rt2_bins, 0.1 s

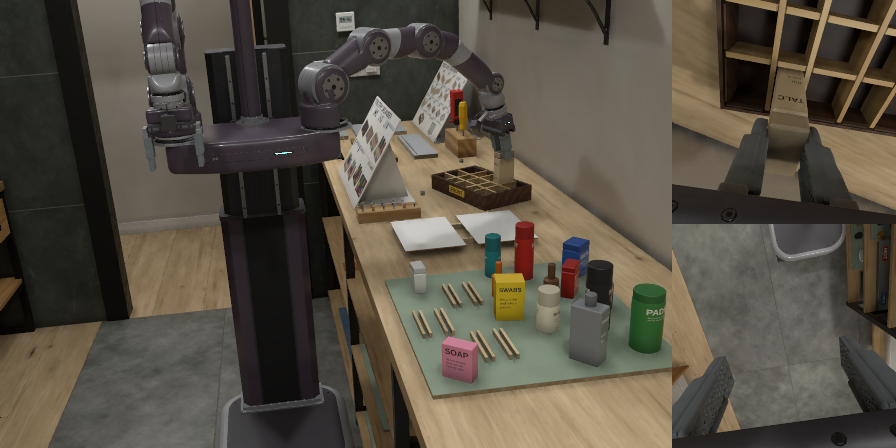R 305 -165 317, 0 0 -100, 0 100 0, 94. L -159 735 136, -9 22 -97, -94 -33 1, 30. Base. Camera 1865 36 705, -94 8 -34, 11 99 -7

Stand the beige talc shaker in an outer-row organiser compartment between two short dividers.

0 128 128 128 128 128 128 0 128 128 123 128 128 128 191 128 128 128
